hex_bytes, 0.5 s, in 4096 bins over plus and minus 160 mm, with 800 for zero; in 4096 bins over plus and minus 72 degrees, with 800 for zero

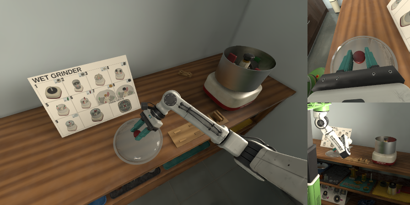R -79 539 280, -70 57 -42, -52 0 85, 37. Base. Camera 1401, 0 75 66, 100 0 0

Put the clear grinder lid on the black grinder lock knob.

85E8037B97FC7FF803FC5800800800
